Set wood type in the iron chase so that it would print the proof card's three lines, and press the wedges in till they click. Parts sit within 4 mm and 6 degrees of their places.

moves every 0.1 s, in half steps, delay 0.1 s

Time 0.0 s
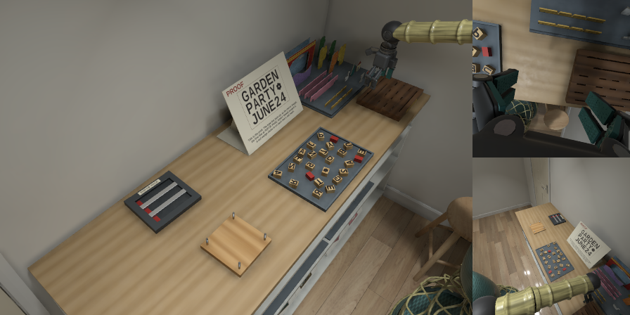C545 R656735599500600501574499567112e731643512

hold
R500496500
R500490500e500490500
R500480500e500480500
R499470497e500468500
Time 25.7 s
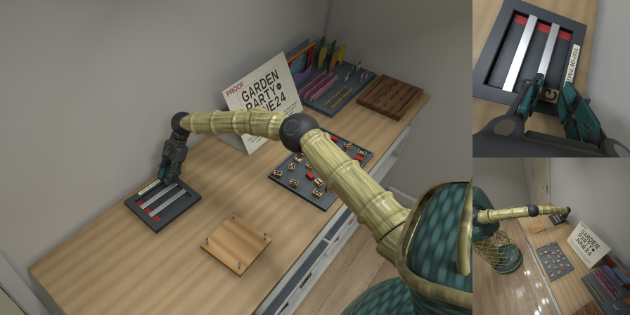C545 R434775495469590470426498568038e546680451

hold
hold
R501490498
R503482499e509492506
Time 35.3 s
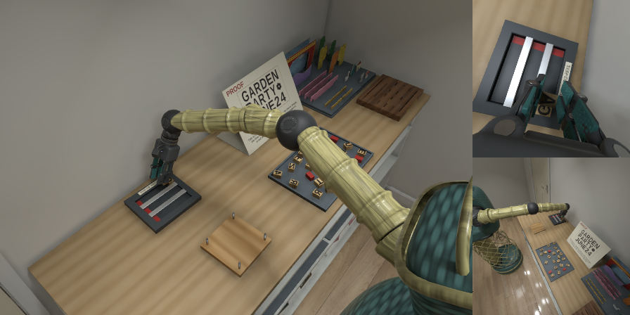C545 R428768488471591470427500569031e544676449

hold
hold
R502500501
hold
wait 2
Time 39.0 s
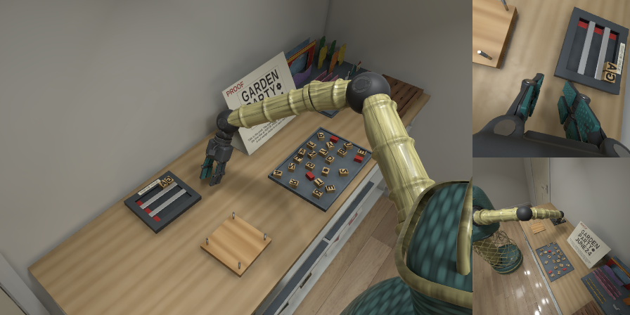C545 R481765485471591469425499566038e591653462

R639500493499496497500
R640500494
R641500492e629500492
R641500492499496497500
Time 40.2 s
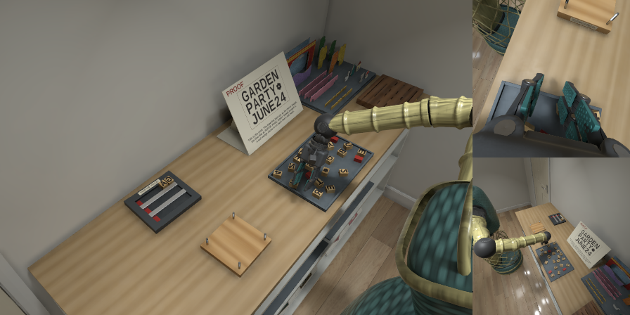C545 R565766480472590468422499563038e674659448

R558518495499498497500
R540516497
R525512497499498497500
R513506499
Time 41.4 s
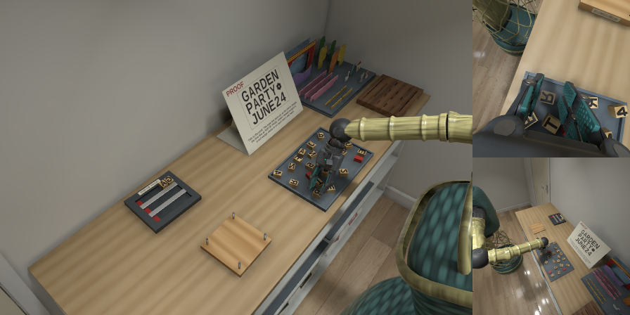C545 R578770479474591467422500562038e688671441

R501524498501498498500
R500528500
R498522499
R499512497
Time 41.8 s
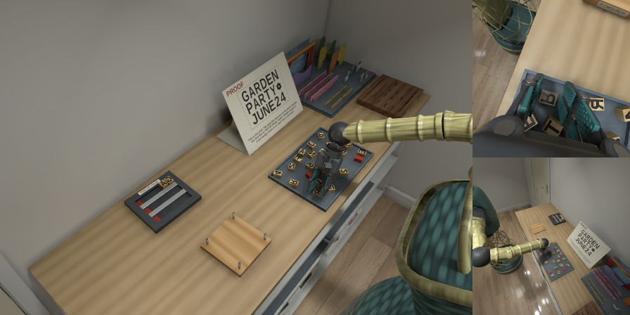C545 R578775479475591466421501561038e685669443

R499504497500500500485
R498502499
R500502500
hold
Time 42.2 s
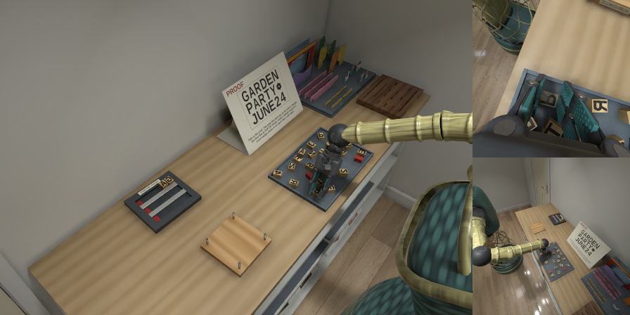C545 R578776479475591466421501561031e684669443

hold
hold
hold
R498490499
R498478499e514512493
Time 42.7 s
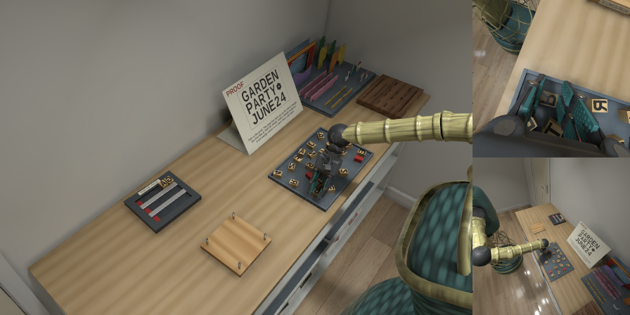C545 R578776479475591466421501561031e684669443

R498460499e523510486
R494450498e515500489
R477450499500500500500e490474503
R455460499500500500500
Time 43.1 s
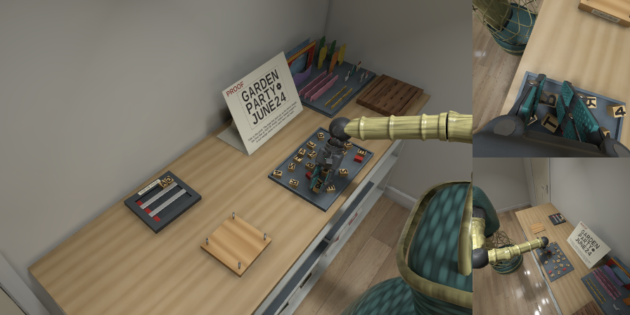C545 R577767479474591467421500561031e688671441

R435476500
R421490498500502500500
R413496497
R395496499502504501500
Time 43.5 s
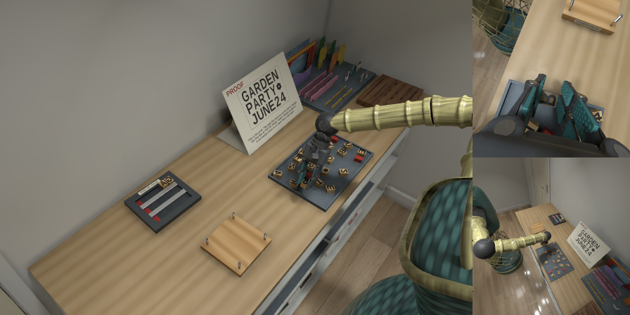C545 R565764480475591466421501562031e674658447

R376496502e387470540
R363498503
R362500505501504503500
R362500505
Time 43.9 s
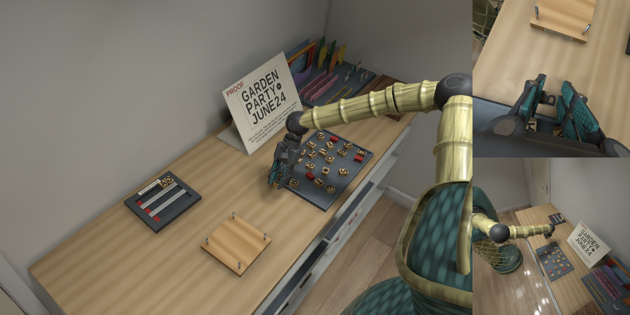C545 R536763480475591467422501563031e649650456

R366500506501504503500
R362500505501504503500
R358498503501504503500
R359496501501504503500e381514506
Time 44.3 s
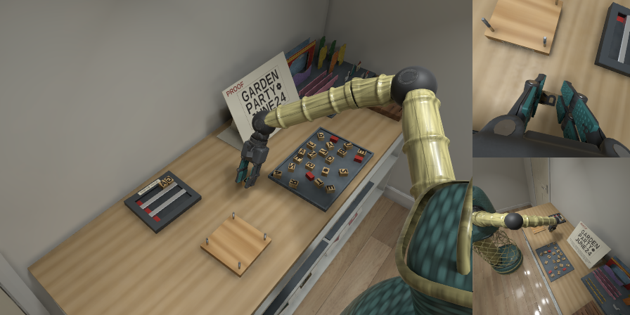C545 R510764481474591467423501564031e620648461

R360496504501504503500e383520500
R362498505e381524495
R362500505502504501500
R362498505504506501500
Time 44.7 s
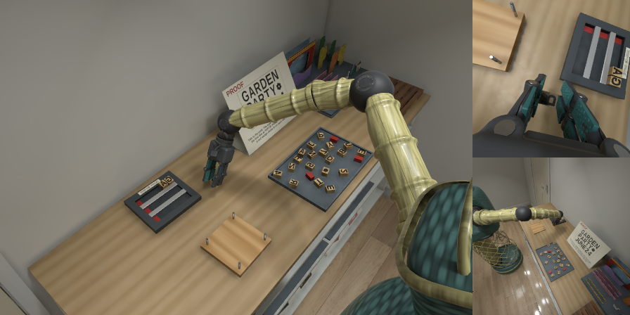C545 R476764482473591467424501565031e593652462

R365498504
R371498504501504503500
R379502507
R394506507
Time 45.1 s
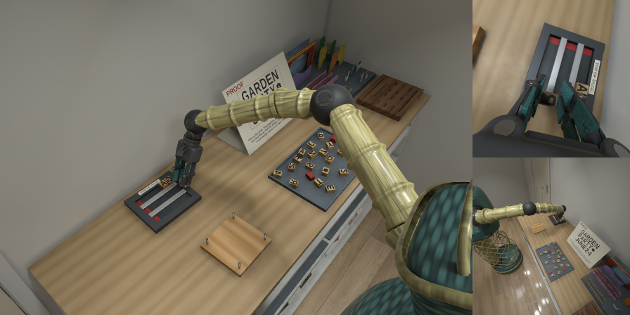C545 R447764482472591468426501567031e566660457

R410510505504504501500
R428512503
R443512503
R461510506
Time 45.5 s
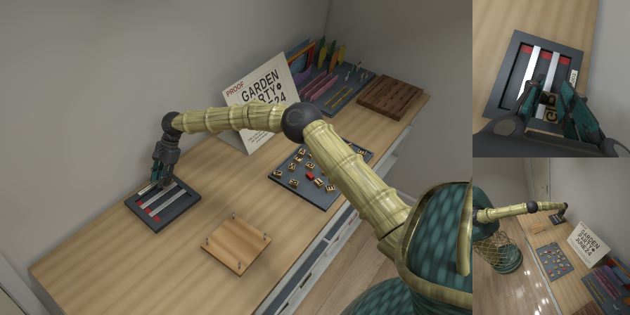C545 R430766482472591469427500568031e547670450

R474508505
R486504503
hold
R499498502
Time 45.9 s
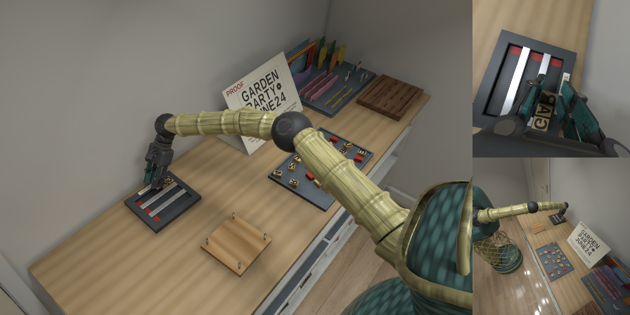C545 R423768483471591470427500568031e540675447

hold
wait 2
R499504497
R499510497499498502500
R499518497
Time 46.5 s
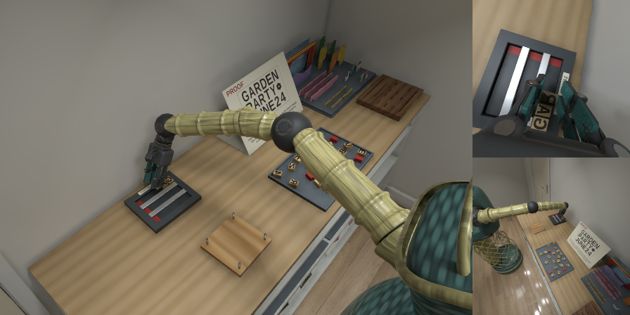C545 R423768483471591470427499569031e540676447

R500522500
R501522498
R499520497
R499514497
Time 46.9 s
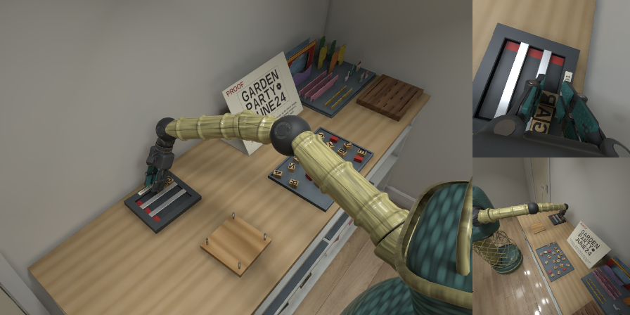C545 R423773483470590469427499568031e540679447

R498514499500500500510
R497510501500500500507
R500500500
hold
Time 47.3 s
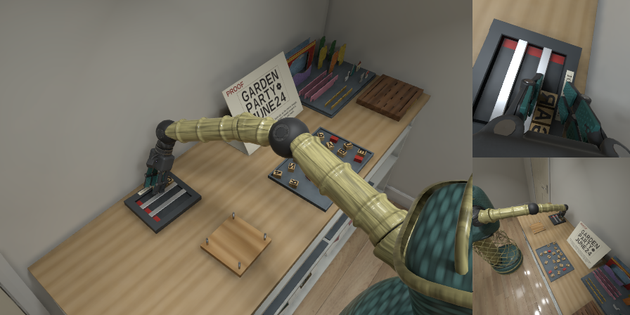C545 R423775483470590469427499568039e539681447

hold
hold
hold
hold
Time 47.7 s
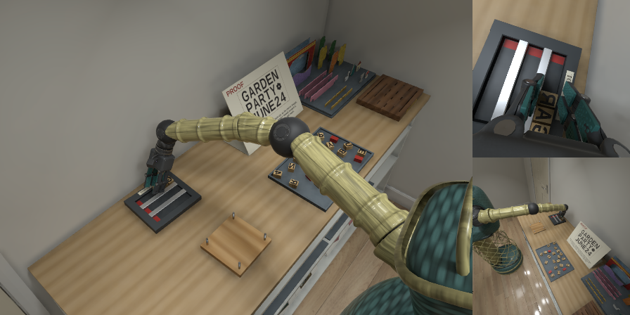C545 R423775483470590469427499568038e539680447

hold
hold
R500492500
R502482501498502499500
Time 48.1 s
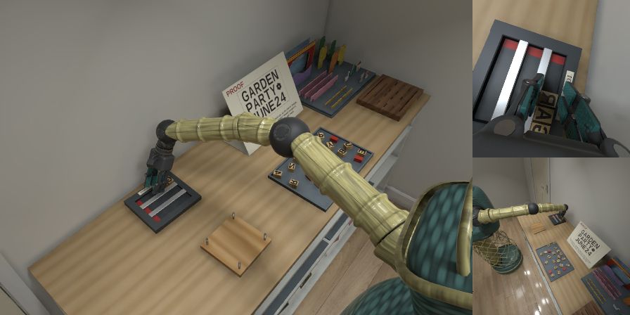C545 R423775483470590469427499568038e539680447

R507468503497508497500
R517460507495514491500
R537462515492530484500e527464513
R559472526486548477500e538460518
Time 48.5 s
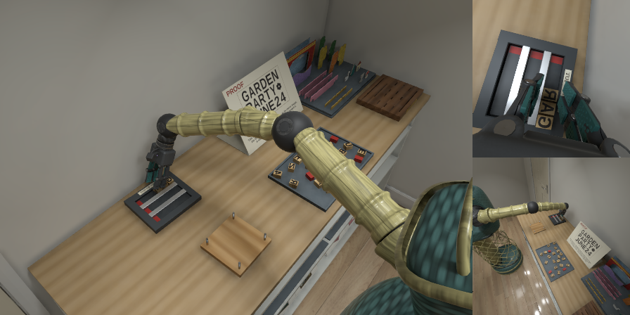C545 R426768484472591469433504574038e541676447

R577486533483560472500
R585498536481566467500
R588504538482568465500
R593506537484570465500
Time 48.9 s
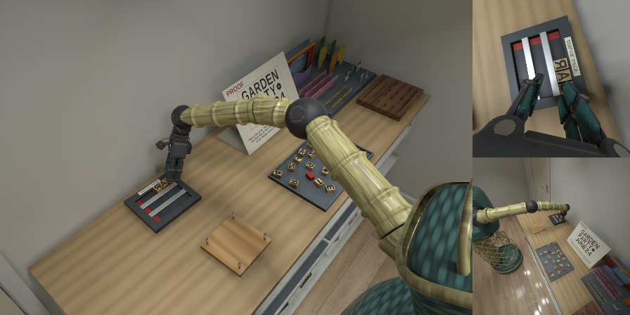C545 R443766492478592469476525594038e549667451

R596504539486570464500
R598506540486570464500
R599506538488572465500
R602508537489572463500
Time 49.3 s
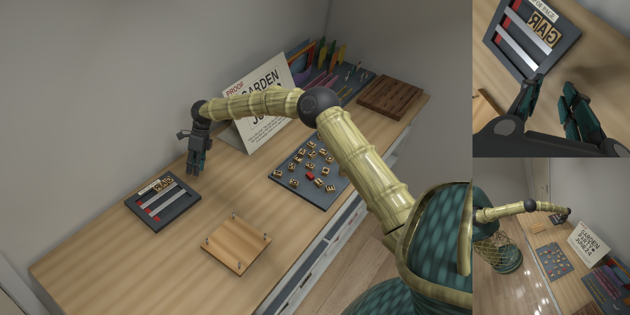C545 R464767500485594469534534588038e557659453

R604506536491570464500
R607504535493570465500e531470504
R608504531495572465500e529468503
R610502532497572464500e525470502
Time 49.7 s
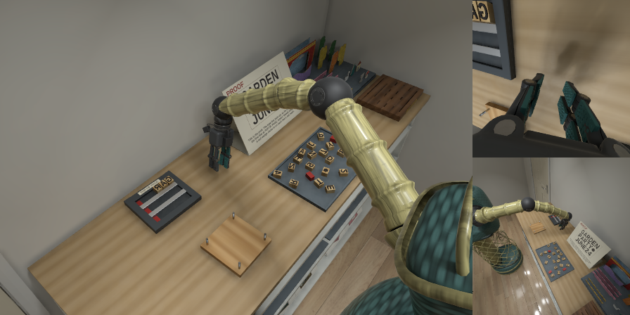C545 R484769507491595469577526559038e564652454

R611502530497572464500e519470497
R611500525499572465500e512470496
R611500523500572463500
R612498522502572464500
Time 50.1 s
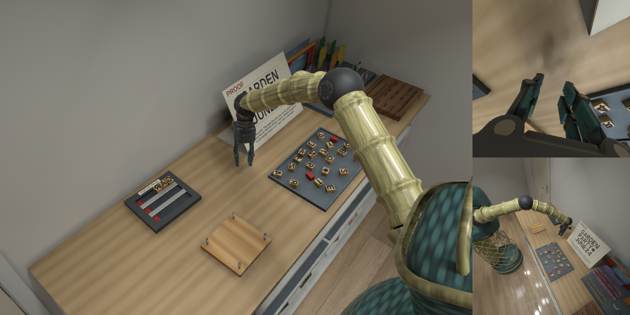C545 R508769513498595470600504508038e569645454

R612498522503570465500
R611496519505570465500
R610494516506572464500
R606492515508572464500
